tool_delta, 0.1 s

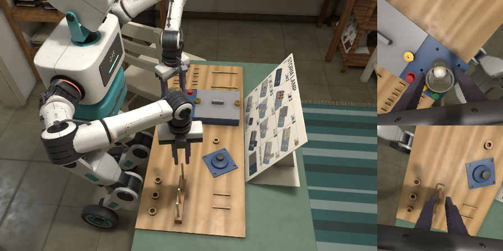R -38 893 602, 0 100 0, 100 0 7, 24. L -72 929 941, 0 100 1, -76 1 -65, 71. Base. Camera 1049, -1 77 64, 100 2 0

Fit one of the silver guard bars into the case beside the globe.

R501500510500500500500 L500499478 B500500500
